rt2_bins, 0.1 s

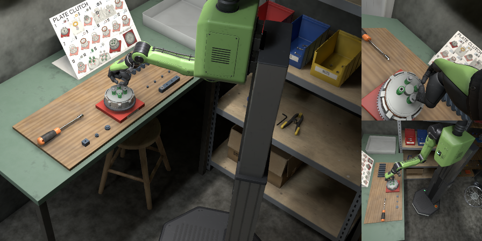R 488 -249 966, 0 0 -100, 96 -28 0, 1, tips 18 35 106, 19 56 107, 7 44 69, -10 42 61. Base. Camera -65 1304 2317, 13 -71 -69, -98 -21 4

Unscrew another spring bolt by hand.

0 128 128 128 128 128 128 255 126 128 128 128 128 128 128 128 128 128 128 128 128 128 128
